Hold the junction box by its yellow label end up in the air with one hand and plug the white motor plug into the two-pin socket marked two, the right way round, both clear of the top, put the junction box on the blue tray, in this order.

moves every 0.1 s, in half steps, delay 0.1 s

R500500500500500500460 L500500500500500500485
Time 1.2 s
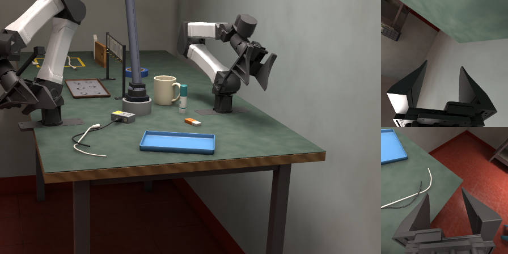C517 R409610634563556446459464416075 L556608699534546418578536552075

R503498501500498500460 L496498496501504497500
R507496501503494501464 L487496488502512495500
R512494501504490503500 L478492479504522491500
R514492502504486504500 L469488473505530488500
R516492505504484504500 L460486473506536486500
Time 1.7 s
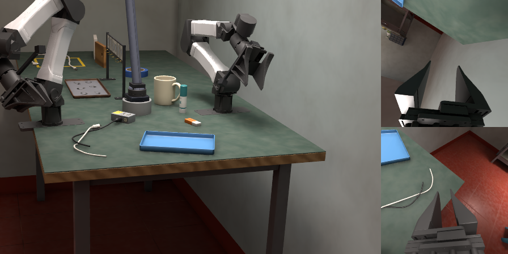C517 R410609635565557449463465414026 L553607697527547416584532544060

R516494510506482504500 L456486475505538484500
R517496512506482504500 L453486477505540484500
R515498512506482504500 L447488480505540484500
R516500514505482506500 L442488482505538484500
R515502517505482506500 L439490486505538484500
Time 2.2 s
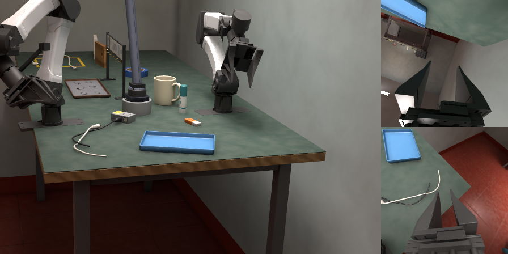C517 R414607637570560461477468408026 L542605692505550414597519517060

R514504520505482506500 L437494491506538486500
R513504522506482504500 L435496495506538486500
R513506522506482504500 L434498498508538485500
R513506525504482504500 L435500499508538485500
R513506527505482506500 L434504502508538485500
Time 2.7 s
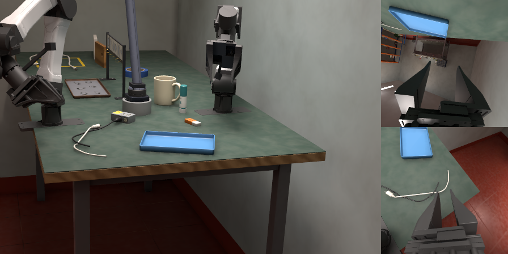C517 R418607642573564475491472404026 L526604690484555418599508486060

R513506529505482506500 L431506506508538485500
R513508529507482505500 L428506509508538485500
R512510532506482504500 L427506510508538485500
R512510532504482504500 L428506512507538483500
R513512534504482504500 L428506512507540483500
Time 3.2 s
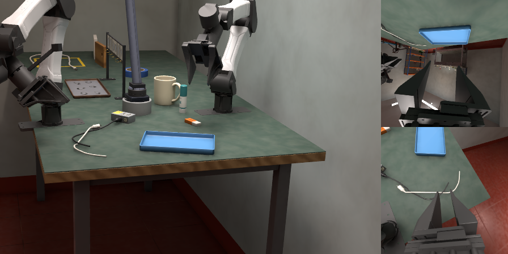C517 R421609649573567488506476403026 L509605691467563430590498457060

R512514532505482506500 L429508515508538485500
R512514532507482505500 L430512517508538485500
R513514534506480504500 L431514519508540485500
R511514535506482504500 L434514520508540485500
R509516536506482504500 L434514520508540485500
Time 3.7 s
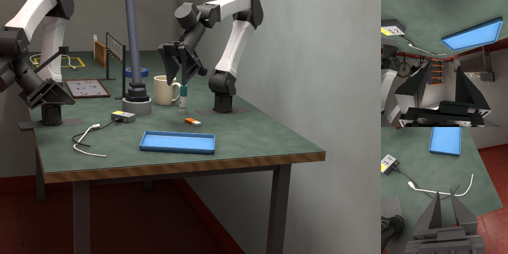C517 R424612656572569501521481404026 L493607695456572446571491431060

R507516537506482504500 L434514520508540485500
R508516534507482505500 L434516520508540485500
R507516532505482506500 L436518523508540485500
R507516532504482504500 L438518524509540487500
R505518533506480504500 L441518525509540487500
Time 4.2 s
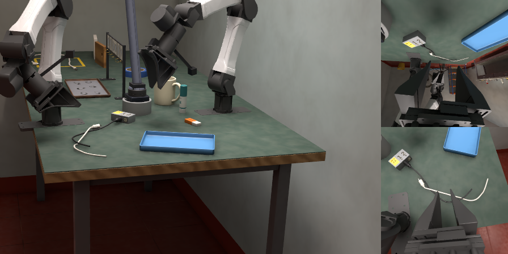C517 R425615664569571515534486407026 L477611699451580465545489411060

R505518533506480504500 L443518524508540485500
R504518534506482504500 L446520523508540485500
R504518530504482504500 L450520521508540485500
R505520527504482504500 L455522522508540485500
R505520524504482504500 L461522520508540485500
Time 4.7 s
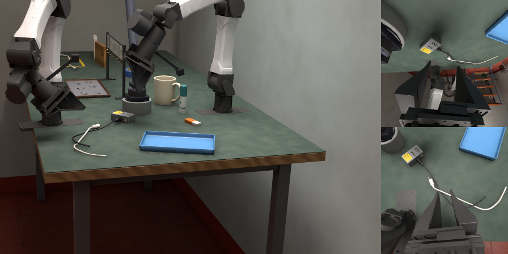C517 R427619671564572528548491413026 L465615704453587486514491401060

R505520524504482504500 L463522521508540485500
R505520522504482504500 L467524519509540487500
R505520520504482504500 L471526517511540486500
R505520518504482504500 L477526516510538484500
R503518514504482504500 L480526514508540485500
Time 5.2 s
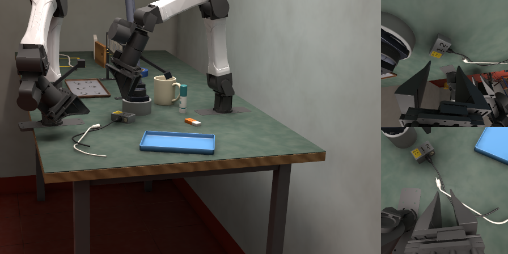C517 R428623676557572540560496420026 L457621708463593505481498402060

R504516512504484504500 L487524513507536487500
R504514507504486504500 L490520512508530489500
R503512505502490504500 L493516508506522490500
R501510502501492502500 L496512504504518494500
R500506500501496502500 L497508504503512496500
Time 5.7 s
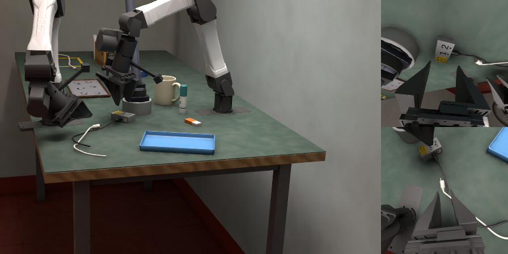C517 R429626679550572548569500428026 L454626710475595517459506409060

hold
hold
R500504500497500504500 L500504504
R505512511493502508500 L492514511503500501500
R512522523488502515500 L482530518505500502500
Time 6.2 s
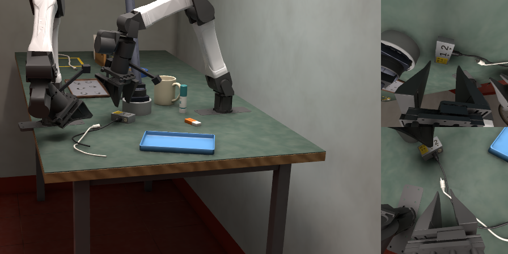C517 R429627680548573548570501428026 L453627710476595519455507411060

R515532530482502522500 L475544522507500505500
R515538526480502523500 L476552523508500507500
R514536520486502516500 L483548515504500504500
R514530515494502505500 L491540509500498500500
R510524511 L497526504
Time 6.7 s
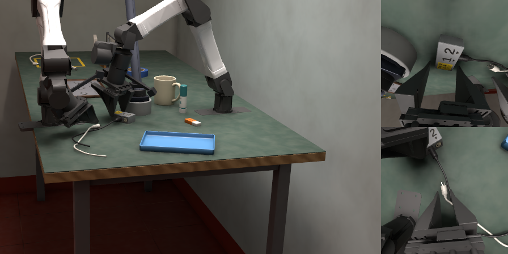C517 R432633685539584539569501428026 L449636714473594523455509411060

R505516506500502500500 L498518501
R503510501 L498510501500500500500
hold
L500504500
hold
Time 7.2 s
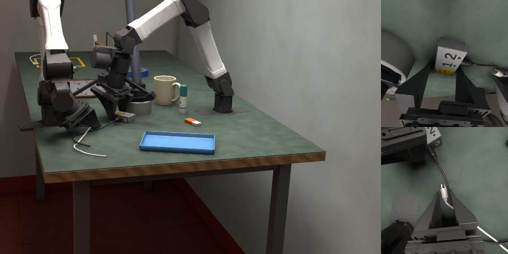C517 R433636686539584538569501427026 L449639714474594522455508411060

R500500500500500500491
R494502501501500502500
R489504501
R491508500
R496512497498498501500
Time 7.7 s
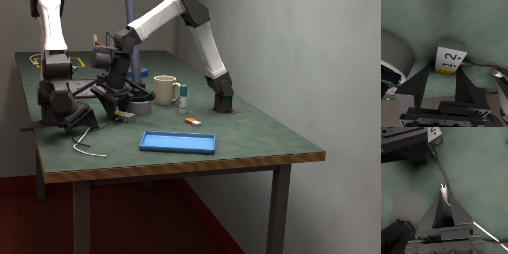C517 R432637686539584538568502427017 L449639714474594522456508411060

R498510496
hold
R496508497496498502483 L500502500500500500460
L500502500500500500460
L498502501500500500460
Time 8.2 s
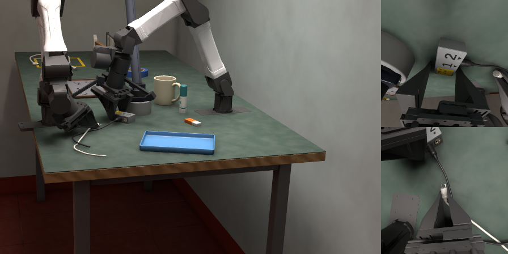C517 R433637686539583539569501427013 L449639714474594522456508411047

L498502501500500500460
R496504496
R501486493 L500502500
R509466491495498503500
R526450485487490500500
R544442480479482499500 L502500499
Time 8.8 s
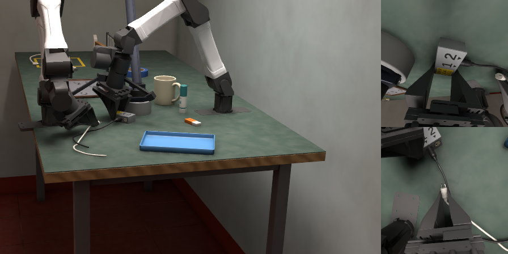C517 R433634685539584538569501428013 L449639714474594522455508411039

R562442476474476497500 L513488491497500499500
R576444477472474494500 L527474482495498498500
R589446477474474493500 L544462471484494495500
R598448477474474493500 L553460462474488488500
R601448478472474494500 L559460457468486485500
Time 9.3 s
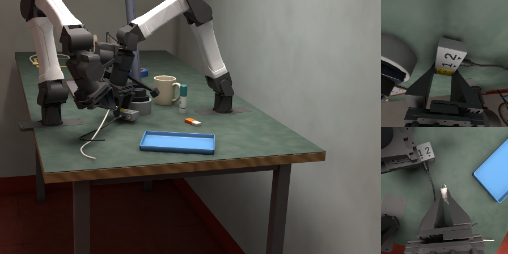C517 R451619680537589528582483446013 L454634710475596515458504409039

R600448481471474492500 L562462455465484484500
R597450484471474492500 L564464454463484485500
R593452485471474492500 L564464454463484485500
R584456489470474493500 L566460453465484484500
R571462494471474492500 L564456454465484484500
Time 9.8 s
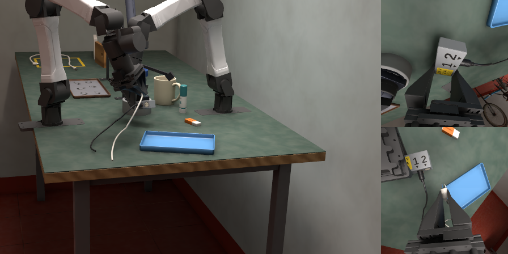C517 R471608677538591517589469468013 L467627701486598488468484407039

R549472495475476495500 L556458460469486487500
R531482495480480496500 L544462467474488488500
R514492497485486496500 L532470475482490491500
R506498499490490498500 L522478482487492493500
L512486489
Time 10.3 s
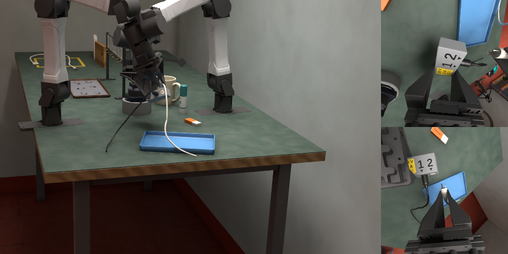C517 R482602676540591507591460490013 L478618693498594466474466409039

L506492495495498498500
R501500497497500499500
hold
hold
hold
R498496487501506497500 L513510503498500501500
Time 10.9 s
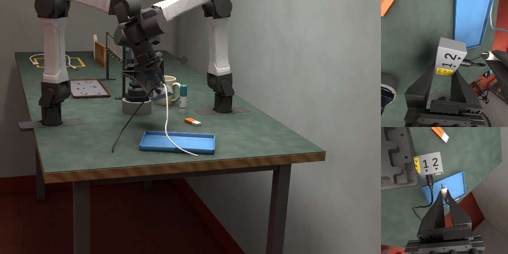C517 R482602676540591506591460493013 L480617692500593463475464410039

R496494475502514495500 L524524508502502504500
R491490460504524491500 L530532512511506508500
R486488446507532487500 L530532512520510512500
R481486436509538487500 L529530512527512513500
R478486430509538487500 L525528514531512513500
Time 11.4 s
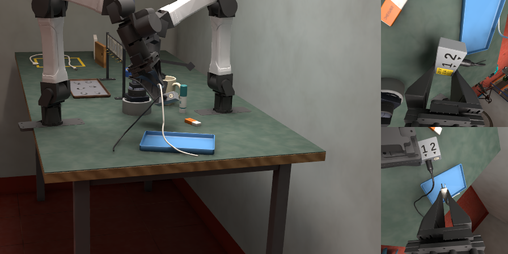C517 R481601669545589502588457479013 L485622694495595470474469408039

R473488424509536487500 L520528512532512515500
R467490420509536487500 L516528510533512517500
R462490416509536487500 L513524509533510517500
R459490413507536487500 L508520507531510518500
R457490410507534487500 L508520507531512518500
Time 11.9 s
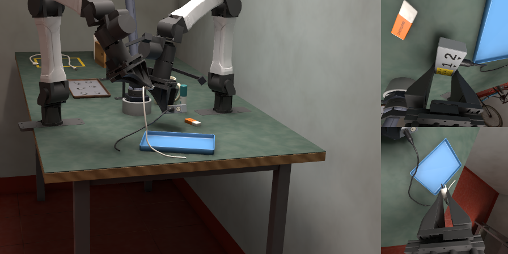C517 R474599651552585493572452451013 L490629697481598497468491406039

R456492412507532487500 L507520505530512516500
R460494421508526489500 L504528504524508512500
R470494437505520493500 L503534501513506509500
R480494452504516494500 L503534501
R485494465502512495500 L501532502502502504500
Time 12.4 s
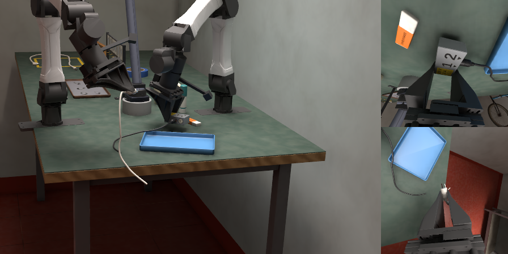C517 R464598632556582485555450433013 L491635698471594519461507408039

R492496479 L500524500501500502500
L500518500501500502519
hold
hold
hold
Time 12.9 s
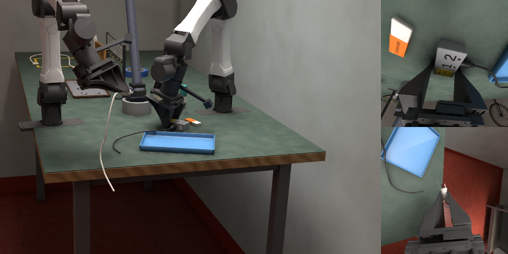C517 R462598627556581483550450429013 L492640698470593520461506408058

L501502502501500497500
L504500503497500490500
L505496502492500479500
L507496501486500469500
L506496499484502463500
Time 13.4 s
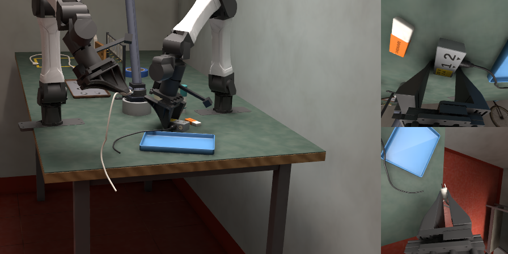C517 R462598627556581483550450429013 L492639698477596516461506408058

L506496499483502462500
L506496499482502460500
R504496498 L506496499480502461500
L504496500480504461500
L504496500480504461500
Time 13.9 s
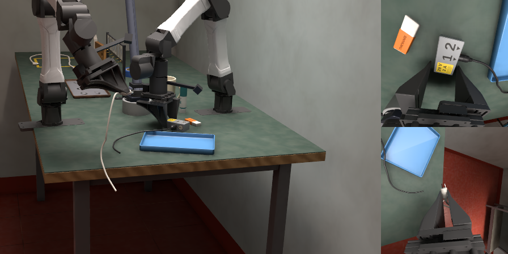C517 R462598627556581483550450430013 L493639698505600503461505408058

L504496498482502460500
L504496498483502462500
L504496498481502462500
L502496499483502466500
L502498499485502470500
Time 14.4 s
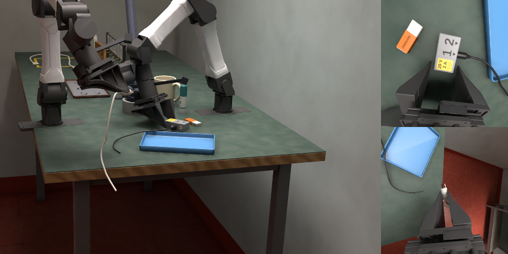C517 R462598627556581483550450430013 L494638697536593488460504408058

L502498499488500477500
L502498499491500482500
L500498500495500489500
hold
hold
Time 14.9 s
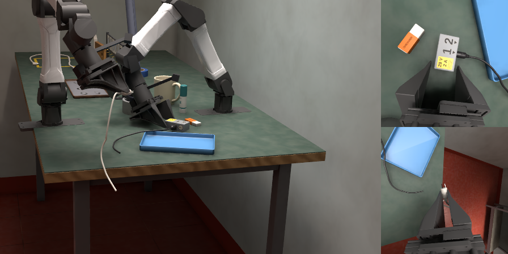C517 R462598627556581483550450430013 L494638697551584480460503408058

hold
L506500495
L510500493500502500460
L506500495500502500460
L503500496498500501460
L501498497498500501460
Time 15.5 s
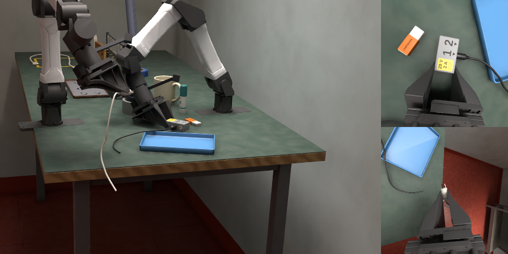C517 R462598627556581483550450430013 L495638697551584481460503409040

L501496497
R504500500 L501476497
R506502504 L502454495497502499500
R506506508 L500436487494512492500
R505506511 L500430478487522484500
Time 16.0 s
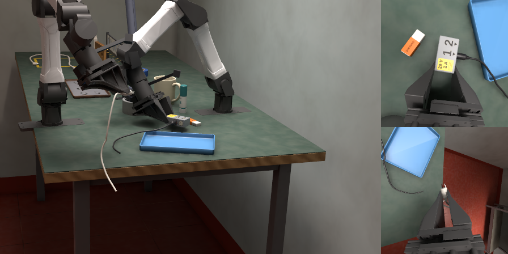C517 R463598628556581483550450430013 L495633696551584479459502409039

R507506510 L496432462482528478500
R507508510 L491438446479532477500
R507508510 L484446428479532477500
R507508510 L478454412481532476500
R507508510 L473460397480530474500
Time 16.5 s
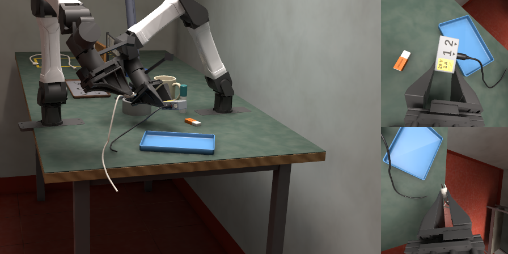C517 R464600631557581483550450430013 L492620684555571456440498420039

R505508511498502501500 L468466388481530476500
R507510510 L464470384481530476500
R507510510 L462472389481528476500
R506508508 L462474407483522479500
R505504506 L466478432488516486500
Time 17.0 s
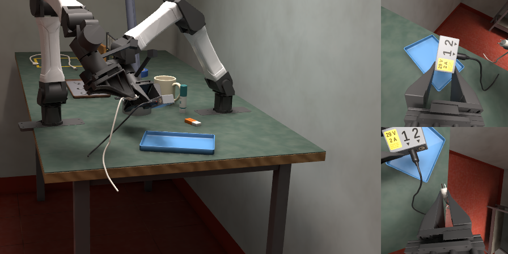C517 R465603634556581483550450430013 L484613659553554435422500437039

R506504504 L472482454493508490500
L477486471
R503500501 L486490485
hold
hold
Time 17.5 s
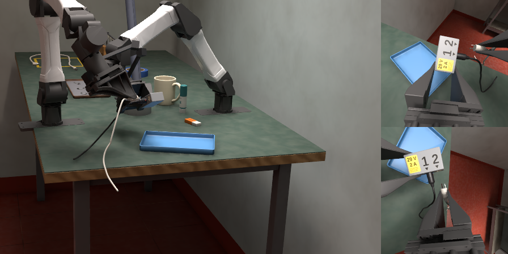C517 R466603635556581483550450430013 L478611651552550431419502441039

hold
R502502499504502504500
R504504500509502509500
R505504502512500510500
R506504504513500512500
R504504504513500512500
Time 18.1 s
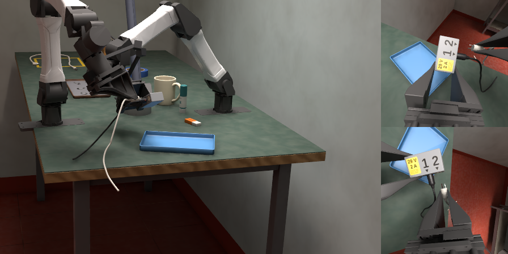C517 R467604635553584487552455427013 L478611651552550431419502441039

R504504504514500511500
R503504505514500511500
R504502504513502512500
R509500504
R513500504
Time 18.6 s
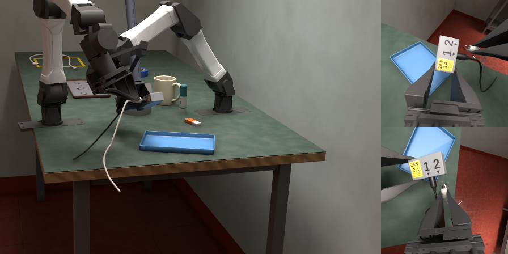C517 R468604636545589496556468424013 L478611651552550431419502441039

R512502505
R509504504501500502500
R506504504
hold
hold
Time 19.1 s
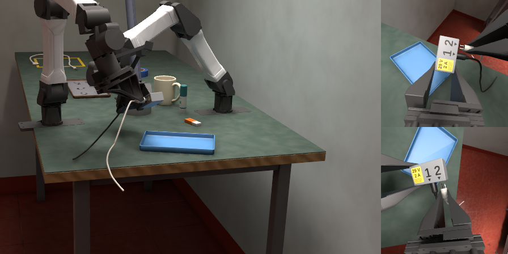C517 R470605638544590497557470423013 L478611651552550431419502441039

hold
L500498496496500497500
R502502499 L499498494
L497498495496502500500
R502500499
R502500499500502500500 L498494496
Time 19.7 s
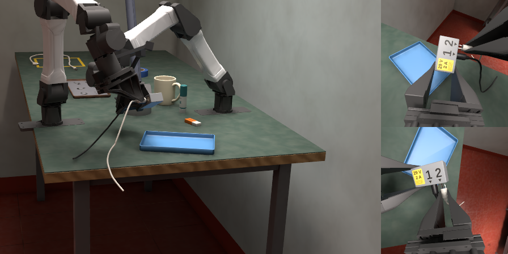C517 R470605638544590498557470423013 L478612650551550430419501442039

R504500498 L498492496
L497492495
R504498500 L496494496
R510494506504498494500 L490492494496502500500
R515488512506496490500 L487492491496504500500
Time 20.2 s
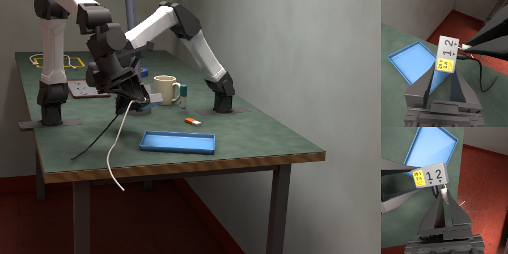C517 R471605638543590497556471423013 L477612650551550430419501442039

R516488514 L488492490496504500500
hold
L489494492
hold
R514488515506496490500 L487492491496506500500
R523482524511492486500 L478492488496508502500
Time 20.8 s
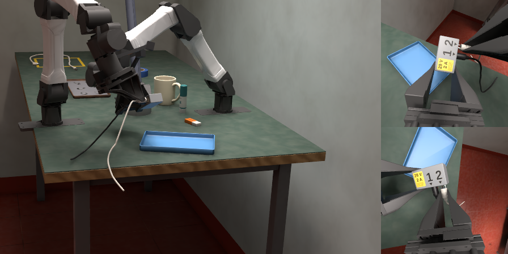C517 R471605638544590498556471422013 L477612650551550429419500442039

R533474535514490479500 L470490484495512503500
R543466545520486472500 L461490481495514503500
R551456557525482465500 L453488477495518503500
R558446567528478459500 L444486472496520504500
R563436576532476452500 L436484470494524505500
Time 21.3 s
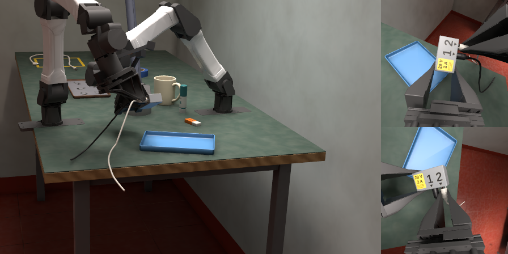C517 R472604639545589499556471422013 L476612650549549428418498442039

R560436575535476453500 L436484472
R558440571533476454500 L439486472
R551448562528480461500 L450488476496518502500
R543460550522484469500 L461490481498516501500
R533470539518488478500 L471492488497512499500
R522480527512492485500 L480494492497508499500
